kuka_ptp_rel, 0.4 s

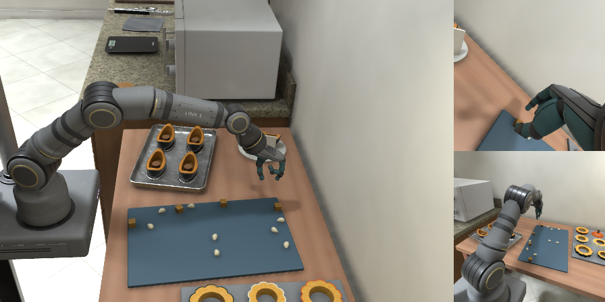R joints 13 39 21 70 -23 37 16, 659 9 961, 0 0 -100, 100 -5 0, 17, tips 13 19 105, 13 60 106, 6 36 62. Torso joints 502. Base. Camera 412 -975 1746, 10 81 -58, 99 -9 5

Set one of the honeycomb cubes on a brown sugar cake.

PTP_REL {A1 5.51, A2 7.44, A3 4.34, A4 -5.45, A5 2.52, A6 -1.07, A7 -13.12}
